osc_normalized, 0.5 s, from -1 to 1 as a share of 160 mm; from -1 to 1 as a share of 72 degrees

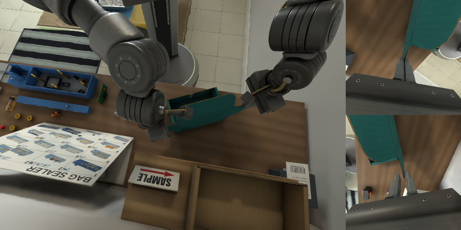R 670 -128 964, 3 10 -99, 100 2 4, 14. L 666 159 953, 5 -11 -99, -100 -1 -4, 2. Base. Camera 773 -105 1456, -26 3 -97, 23 97 -3

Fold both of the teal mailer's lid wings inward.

[-0.010, 0.001, -0.038, 0.001, -0.003, -0.030, 1.00, -0.014, -0.001, -0.003, -0.001, 0.002, 0.035, 1.00, 0.000, 0.000, 0.000]
